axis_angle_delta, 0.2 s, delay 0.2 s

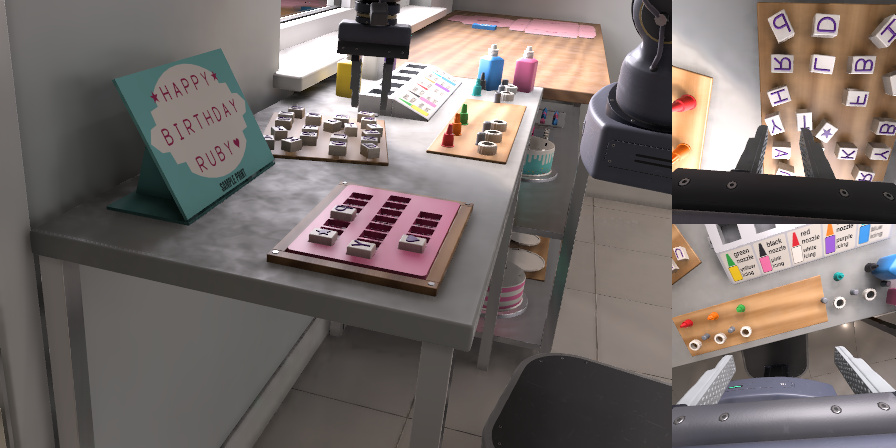R 365 -96 270, 0 0 -100, 0 -100 0, 110. L 492 207 64, 0 1 -100, 93 37 0, 35. Camera 16 1236 322, 42 -82 -39, -88 -48 6

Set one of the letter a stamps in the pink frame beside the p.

right position: 0.0 0.0 0.0
left position: 1.6 -4.2 -1.9; rotation: -0.40 -0.37 0.84 1.2
